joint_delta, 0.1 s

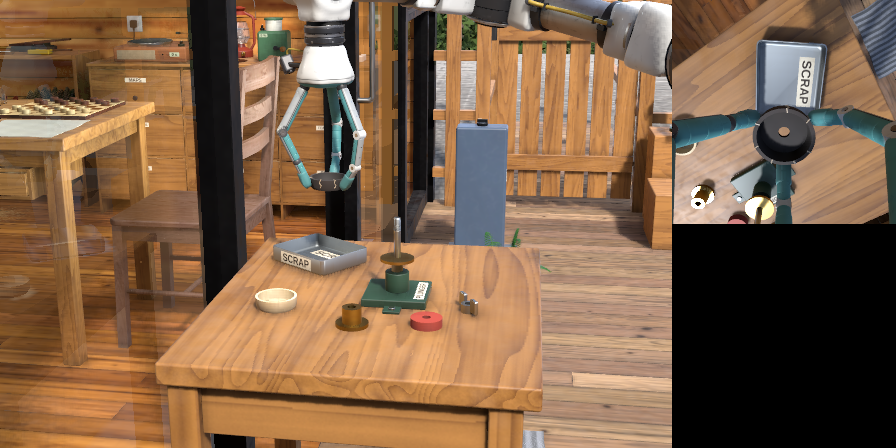R joints 111 35 -97 81 -79 94 15, 603 -122 960, -1 0 -100, -85 -52 0, 51, tips 0 -32 199, 27 17 199, -28 16 199. Torso joints 259. Camera 224 1270 1296, 25 -93 -27, -97 -25 -2

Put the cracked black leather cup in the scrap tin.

R456510484479466455481485t500509498i487492496m514493496
